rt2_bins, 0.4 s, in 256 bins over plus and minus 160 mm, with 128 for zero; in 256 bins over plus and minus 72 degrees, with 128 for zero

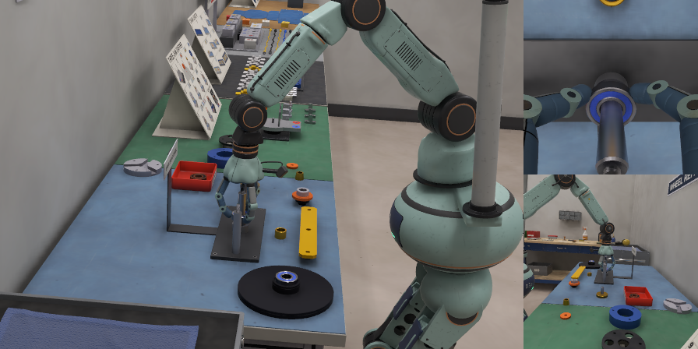R 474 189 914, 1 0 -100, 49 87 1, 40, tips 0 -28 146, 25 13 145, -24 14 145. Base. Camera 353 1841 1648, 4 -93 -36, -100 -7 6

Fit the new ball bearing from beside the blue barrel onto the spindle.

0 128 128 129 128 128 128 173 128 118 131 140 135 132 118 135 132 128 128 128
